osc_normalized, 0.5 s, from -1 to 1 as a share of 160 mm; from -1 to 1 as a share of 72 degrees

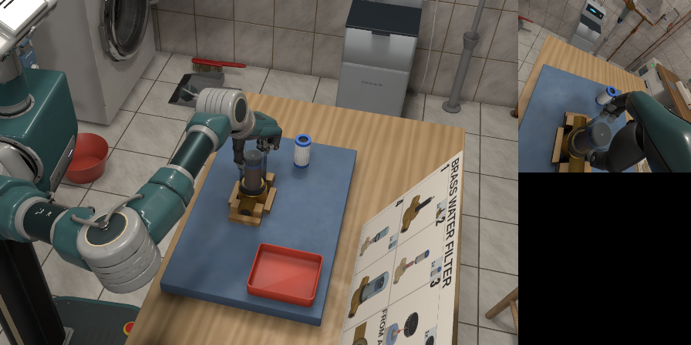R 489 92 166, 0 0 -100, 50 86 0, 53, tips 17 14 125, 24 82 125, 6 82 126, -10 40 62, -21 39 56. Camera 628 -850 1061, -9 70 -70, 99 15 1

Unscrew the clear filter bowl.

[-0.006, 0.002, 0.002, -0.001, 0.002, -0.471, -0.41, -0.003, -0.043, 0.000, -0.001, 0.039, -0.001, 0.003, 0.036, 0.000, 0.001, -0.007, 0.014, -0.002, 0.000, 0.013]
